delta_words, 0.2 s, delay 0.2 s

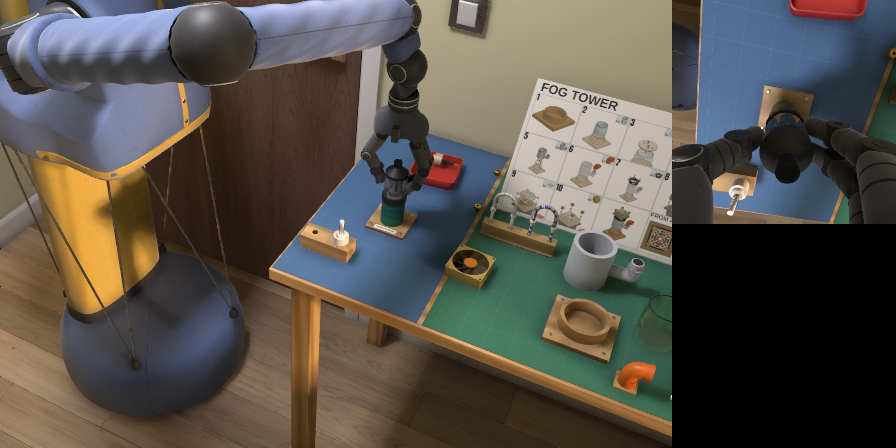R 163 938 1245, 1 100 0, 95 -1 -32, 41, tips 0 -32 177, 15 30 178, -15 32 178. Base. Camera 1059, 3 65 76, 100 -4 0

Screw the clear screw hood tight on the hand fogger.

R up 53 near 1 tipright 1 open 26t500483500i500518500m500516500 B500500500
